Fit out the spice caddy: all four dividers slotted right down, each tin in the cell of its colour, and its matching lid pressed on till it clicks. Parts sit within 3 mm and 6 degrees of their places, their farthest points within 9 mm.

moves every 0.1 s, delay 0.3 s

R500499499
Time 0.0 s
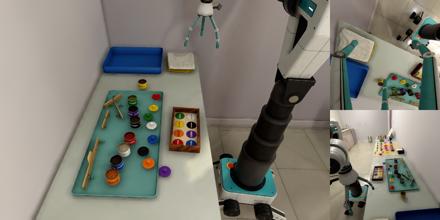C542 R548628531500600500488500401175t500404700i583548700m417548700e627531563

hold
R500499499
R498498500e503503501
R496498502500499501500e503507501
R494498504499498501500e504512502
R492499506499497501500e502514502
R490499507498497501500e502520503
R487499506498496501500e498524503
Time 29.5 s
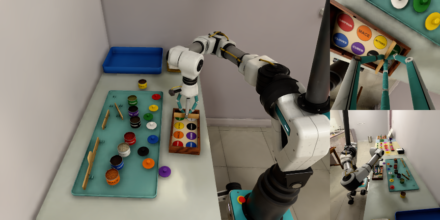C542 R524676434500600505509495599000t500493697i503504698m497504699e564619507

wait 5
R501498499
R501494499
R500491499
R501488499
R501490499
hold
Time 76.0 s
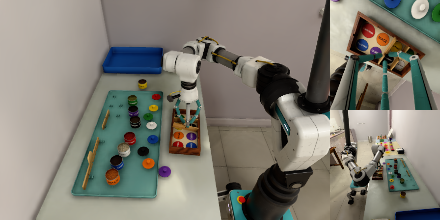C542 R527673418507600500508500600020t500484699i516509700m486508699e549622499

R503513499
R501511499
R501509499
hold
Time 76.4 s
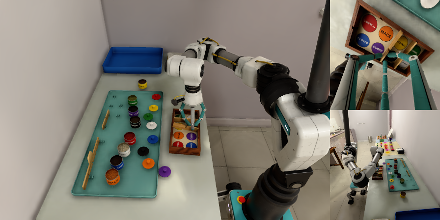C542 R531677418509600500508500600019t500484699i514508700m486508699e550624500

Rm500500501
hold
Rm499500501
hold
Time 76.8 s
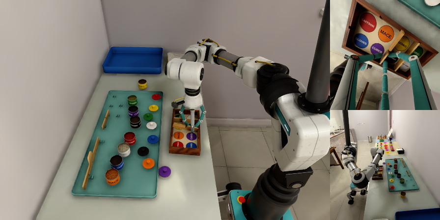C542 R531679418509600500508500600019t500484699i514508700m487508699e551626500

Ri499500500m500499500
Rt500505500i495498500m504497500
R500498498
Rt500505500i495497500m504497500
Rt500505500i496497500m505497500
Rt500505500i496497500
R501498499t500499500i495497500m500500499
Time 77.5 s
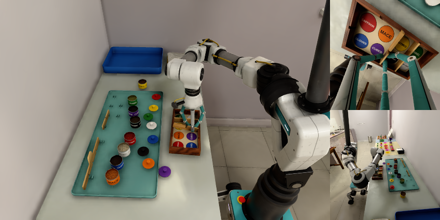C542 R531680418509600500508500600010t500489699i510506700m490506700e551626500

Rt500499499i495496499
Rt500510497i491494496m510493496
Rt500523491i477485487m525484488
Rt500533485i465478477m537478478
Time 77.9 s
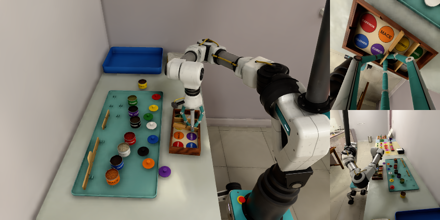C542 R531679418509600500508500600006t500489700i506505700m493505700e551626500

Rt500534484i462476475m537477477
Ri464477476m537477477
Ri464477476
hold
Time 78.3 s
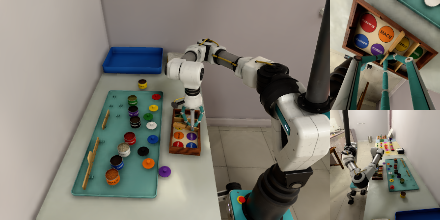C542 R531679418509600500508500600000t500492699i503504699m496504698e551626500

hold
R501498499500500499500
R500497499500500497500
R500496499500500496500
R500495499500500496500
R500494499500500496500
R500494499499500496500
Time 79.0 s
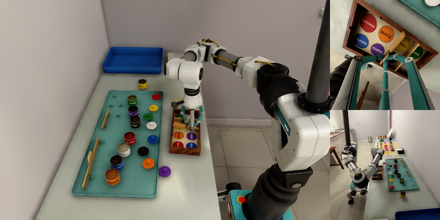C542 R531679418510599499508500600000t500493699i503504699m496504698e551626500

R500494499499500495500
R501494499
R501495499500500496500
R501495499
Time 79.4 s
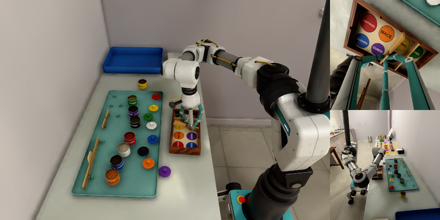C542 R531678418514599499508500600000t500493699i503504699m497504698e550626499

hold
hold
hold
hold
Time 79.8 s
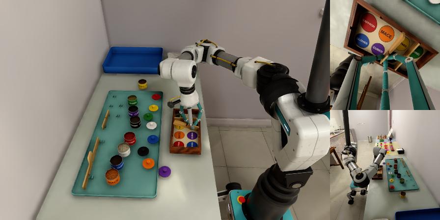C542 R531677418519598498508500600000t500493699i503504699m497504698e549626499

R502498499500500502500e505496503
R502498498500500504500e506495504
R503499498501500506500
R504499498501500508500
R504500499501500509500
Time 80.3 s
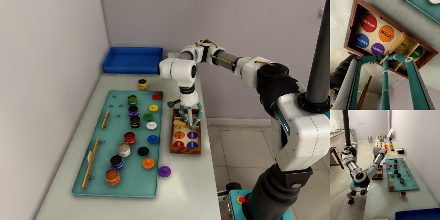C542 R531677418519598499508500600000t500493699i503504699m497504698e549626499

R504499499501500509500
R504500499501500509500
R503500498501500508500
R503500498500500507500
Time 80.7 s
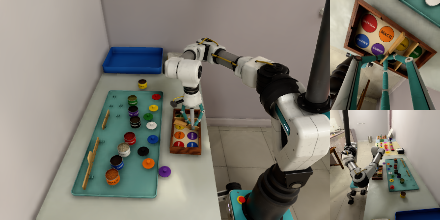C542 R531677417511599499508500600000t500493699i503504699m497504698e550624500

R503499499500500506500
Rt500532485
hold
hold
